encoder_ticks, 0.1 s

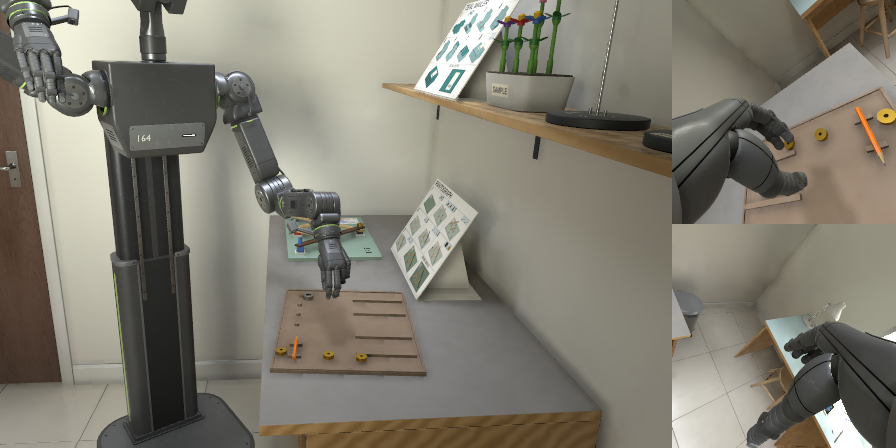R joints -1 122 23 116 -74 62 -140, 454 -307 581, 0 0 -100, 100 0 0, 81, tips 13 -10 103, 18 89 104, 3 90 105, -11 90 102, -24 88 86. L joints 17 13 -9 89 21 -67 -9, 564 198 141, 0 0 -100, -96 29 0, 34, tips 13 -16 105, 20 -62 105, 6 -63 105, -8 -34 56, -18 -33 50. Torso joints 916. Base. Camera 1471 -465 657, -76 57 -30, 59 81 3
2031,3441,2313,3372,1201,2757,451,81,13,-10,103,18,89,104,3,90,105,-11,90,102,-24,88,86,2242,2194,1948,3056,2283,1285,1947,34,13,-16,105,20,-62,105,6,-63,105,-8,-34,56,-18,-33,50,916,0,0,2048

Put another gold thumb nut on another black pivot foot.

2033,3440,2313,3372,1202,2758,450,81,13,-10,103,18,89,104,3,90,105,-11,90,102,-24,88,86,2378,2170,1840,2810,2325,1417,1927,34,13,-16,105,20,-62,105,6,-62,105,-8,-34,55,-18,-33,50,916,0,0,2048
